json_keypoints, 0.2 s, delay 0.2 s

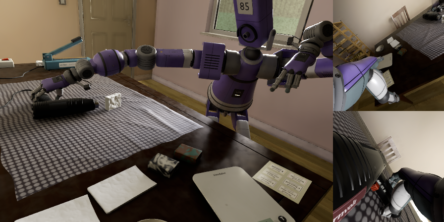R 400 -891 26, -6 -51 -86, 76 -58 29, 67, tips 13 6 124, 24 89 126, 6 87 126, -10 40 65. L 470 50 213, 0 0 -100, -77 64 0, 67, tips 19 -7 124, 27 -142 99, 5 -35 72, -9 -33 67. Camera 1246 -301 430, -91 -6 -41, -11 99 9
{"right": {"points": [406.9, -830.1, 129.1, 366.8, -865.8, 13.4, 432.5, -916.3, 38.6], "thumb": [13.0, 6.0, 124.2], "index": [23.6, 88.5, 125.6], "middle": [6.2, 86.6, 125.6], "ring": [-9.9, 40.4, 65.0]}, "left": {"points": [469.8, 50.4, 333.5, 436.4, 78.3, 213.5, 503.2, 22.3, 213.5], "thumb": [19.3, -6.6, 124.3], "index": [26.8, -142.3, 98.8], "middle": [5.1, -35.4, 72.4], "ring": [-9.4, -32.8, 67.3]}}

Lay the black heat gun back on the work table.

{"right": {"points": [405.3, -831.0, 126.9, 364.4, -866.0, 10.7, 431.9, -918.1, 36.9], "thumb": [18.1, 1.7, 124.4], "index": [24.0, 85.6, 125.2], "middle": [6.3, 86.5, 125.6], "ring": [-9.9, 40.4, 66.3]}, "left": {"points": [469.9, 49.6, 333.6, 436.4, 77.7, 213.6, 503.4, 21.6, 213.7], "thumb": [19.3, -6.5, 124.3], "index": [26.4, -143.1, 97.3], "middle": [5.1, -34.7, 72.8], "ring": [-9.7, -32.5, 66.8]}}
